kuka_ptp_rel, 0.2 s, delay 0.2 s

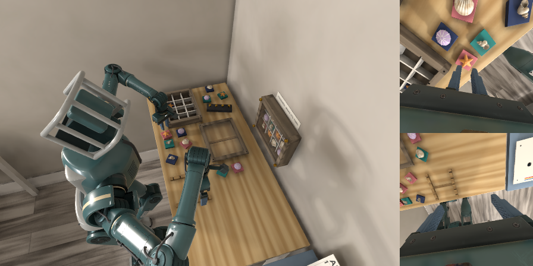R joints 131 53 -102 116 -59 98 -118, 358 -213 321, 0 0 -100, 0 -100 0, 110. L joints 71 83 -82 134 -99 83 -8, 310 313 86, 1 -1 -100, -86 -51 0, 23. Torso joints 353. Base. Camera 242 -619 1180, 17 60 -78, 96 -28 0

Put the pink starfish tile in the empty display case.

R: PTP_REL {A1 0.07, A2 0.04, A3 0.04, A4 -0.02, A5 0.06, A6 0.08, A7 -0.03}
L: PTP_REL {A1 4.73, A2 -0.88, A3 -9.40, A4 -1.23, A5 -2.83, A6 -3.89, A7 0.35}
